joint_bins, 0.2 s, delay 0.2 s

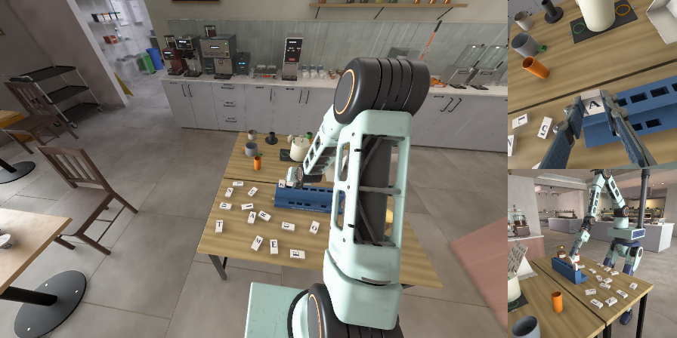R joints 0 38 1 124 -7 -21 12, 594 25 181, 62 6 -78, -3 -99 -10, 31. Torso joints 380. Base. Camera 1 145 822, 70 9 -71, 13 -99 0

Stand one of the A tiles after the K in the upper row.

128 128 128 128 128 128 128 39 128 128 128 128
